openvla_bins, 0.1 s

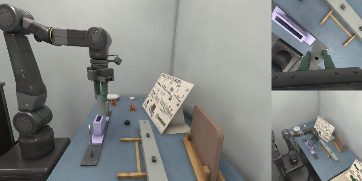R -139 29 572, -2 97 26, 75 19 -63, 32. Base. Camera 405, 3 -97 -25

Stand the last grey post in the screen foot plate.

121 127 112 128 129 128 0 128 128 128
